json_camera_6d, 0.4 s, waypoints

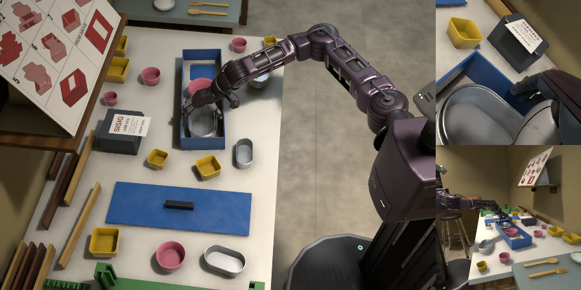R -49 -86 1492, -4 61 79, -100 -1 -5, 81, tips 13 -16 100, 18 92 103, 4 92 104, -11 92 101, -23 85 87. Base. Camera 1196, 0 -61 -79
{"arm": {"position": [-0.049, -0.086, 1.492], "rotation": [0.023, 0.793, -0.609, -0.999, -0.008, -0.048], "gripper": 0.081, "thumb": [0.013, -0.016, 0.100], "index": [0.018, 0.092, 0.103], "middle": [0.004, 0.092, 0.104], "ring": [-0.011, 0.092, 0.101], "little": [-0.023, 0.085, 0.087]}, "base": [0.000, 0.000, 0.000]}

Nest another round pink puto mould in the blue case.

{"arm": {"position": [-0.050, -0.089, 1.484], "rotation": [0.023, 0.793, -0.609, -0.999, -0.008, -0.048], "gripper": 0.081, "thumb": [0.013, -0.013, 0.102], "index": [0.018, 0.093, 0.102], "middle": [0.004, 0.093, 0.103], "ring": [-0.011, 0.093, 0.100], "little": [-0.023, 0.091, 0.084]}, "base": [0.000, 0.000, 0.000]}
